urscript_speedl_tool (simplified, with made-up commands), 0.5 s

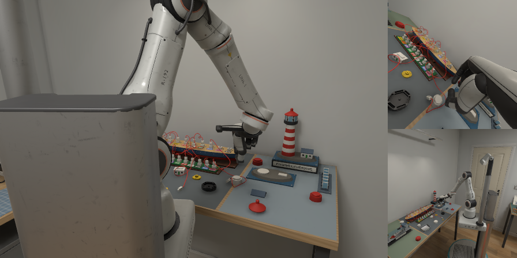R 166 422 1001, -1 97 25, 2 -25 97, 6, tips 24 47 154, 25 87 157, 9 61 105, -14 57 94, -30 55 85. Base. Camera 534, -1 29 96, 100 2 0

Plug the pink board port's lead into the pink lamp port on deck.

speedl(in_tool([0.062, -0.040, 0.112, 0.19, -0.31, 0.23]), a=5)
rq_move(244)
set_thumb([0.000, 0.000, 0.000])
set_index([0.000, 0.000, 0.000])
set_middle([0.000, 0.000, 0.000])
set_ring([0.000, 0.000, 0.000])
set_little([0.000, 0.000, 0.000])
set_base([0.000, 0.000, 0.000])
